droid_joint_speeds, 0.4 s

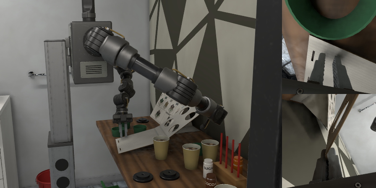R joints 57 29 -91 61 -2 52 71, 609 -74 211, 8 99 -8, -96 10 27, 2. L joints 54 37 -121 123 -27 -40 54, 229 137 32, -4 -38 -92, 100 -5 -2, 16. Torso joints 887. Base. Camera -91 -1553 614, 24 95 -20, 97 -25 -1

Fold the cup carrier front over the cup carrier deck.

[0.03, 0.22, -0.15, 0.54, 0.20, -0.38, -0.58, 1.00, -0.04, 0.00, 0.01, -0.08, 0.04, 0.04, -0.06, 0.85, 0.000, 0.000, 0.000, 0.000]
